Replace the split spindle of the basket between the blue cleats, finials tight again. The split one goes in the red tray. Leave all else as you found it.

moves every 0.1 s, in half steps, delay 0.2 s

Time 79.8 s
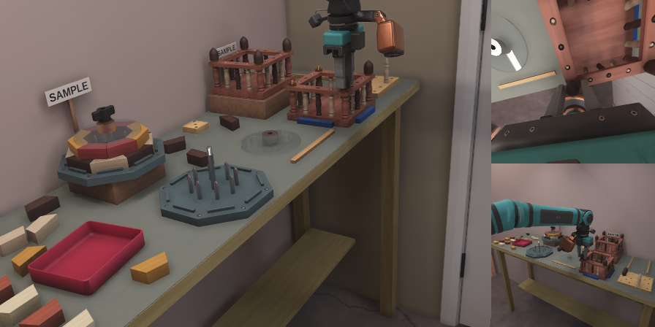C524 R550592554500600500559500581031

R500496498502362500500
R502496498500362500500
R502496498500362500500
R502496498500362500500
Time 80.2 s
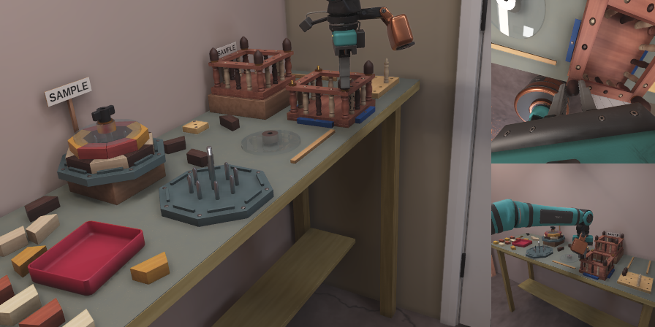C524 R550592553500600500499500600022

R500496498500362500500
R500496498500362500500
R500496498500362500500
R502496498500362500500
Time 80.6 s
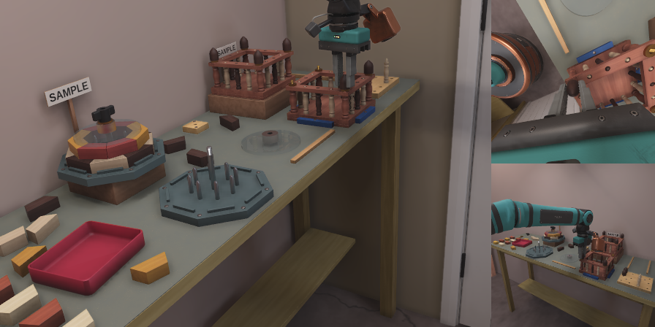C524 R550592553500600500425500566022

R502496498500362502500
R502496498500362502500
R502496498500362502500
R502496498500362500500
